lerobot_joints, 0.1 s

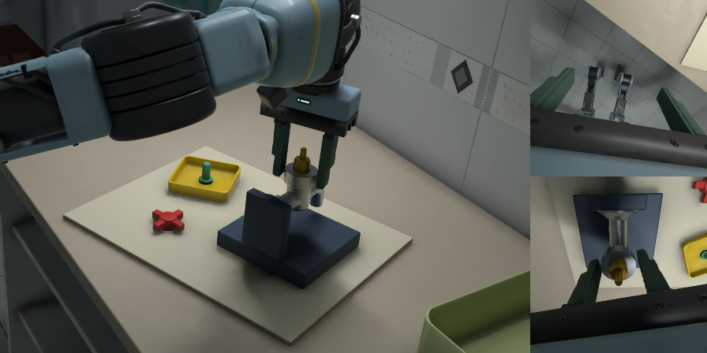R joints -13 126 43 74 115 -85 -3, 569 -491 119, 0 0 -100, -20 98 0, 48. L joints 156 12 -77 88 -60 108 -96, 427 7 290, 0 0 -100, 0 -100 0, 110. Torso joints 262. Base. Camera -211 -945 603, 73 48 -48, 59 -80 10
{"right_j1.pos": -13.2, "right_j2.pos": 125.5, "right_j3.pos": 42.8, "right_j4.pos": 73.9, "right_j5.pos": 114.8, "right_j6.pos": -85.3, "right_j7.pos": -2.8, "right_grip.pos": 44, "left_j1.pos": 155.6, "left_j2.pos": 11.6, "left_j3.pos": -77.2, "left_j4.pos": 87.8, "left_j5.pos": -60.0, "left_j6.pos": 107.9, "left_j7.pos": -95.6, "left_grip.pos": 100, "t1.pos": 262.4, "forward.pos": 0.0, "left.pos": 0.0, "turn_left.pos": 0.0}

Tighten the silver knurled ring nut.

{"right_j1.pos": -14.5, "right_j2.pos": 124.7, "right_j3.pos": 45.4, "right_j4.pos": 73.9, "right_j5.pos": 113.3, "right_j6.pos": -86.4, "right_j7.pos": -29.8, "right_grip.pos": 44, "left_j1.pos": 155.6, "left_j2.pos": 11.6, "left_j3.pos": -77.2, "left_j4.pos": 87.8, "left_j5.pos": -60.0, "left_j6.pos": 107.9, "left_j7.pos": -95.6, "left_grip.pos": 100, "t1.pos": 262.4, "forward.pos": -0.1, "left.pos": -0.1, "turn_left.pos": 0.0}
